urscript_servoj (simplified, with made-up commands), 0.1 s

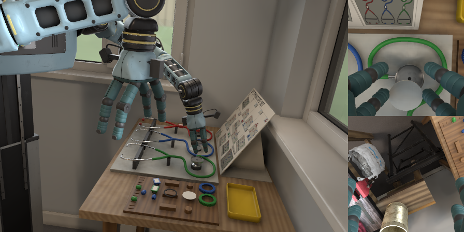R joints 81 17 -67 75 -104 107 144, 535 -68 334, 0 0 -100, 0 100 0, 112, tips 19 -66 131, 19 66 131, -19 66 131, -19 -66 131. L joints 15 72 -39 101 -128 62 -32, 447 430 88, 25 13 -96, 47 -88 0, 40, tips 19 28 131, 19 -28 131, -19 -28 131, -19 28 131. Torso joints 846. Base. Camera 868 -474 522, -49 81 -31, 83 54 9
right: servoj([1.4177, 0.2924, -1.1659, 1.3039, -1.8175, 1.8736, 2.5143])
right: rq_move(0)
right: set_thumb([0.019, -0.066, 0.131])
right: set_index([0.019, 0.066, 0.131])
right: set_middle([-0.019, 0.066, 0.131])
right: set_ring([-0.019, -0.066, 0.131])
left: servoj([0.2594, 1.2531, -0.6868, 1.7691, -2.2280, 1.0778, -0.5641])
left: rq_move(163)
left: set_thumb([0.019, 0.028, 0.131])
left: set_index([0.019, -0.028, 0.131])
left: set_middle([-0.019, -0.028, 0.131])
left: set_ring([-0.019, 0.028, 0.131])
set_torso([0.846])
set_base([0.000, 0.000, 0.0000])

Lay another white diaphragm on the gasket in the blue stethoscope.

left: servoj([0.0728, 1.5039, -0.7013, 1.8219, -2.2626, 0.7618, -0.4411])
left: set_thumb([0.019, 0.029, 0.131])
left: set_middle([-0.019, -0.026, 0.130])
left: set_ring([-0.019, 0.026, 0.130])
set_base([0.000, 0.000, 0.0004])
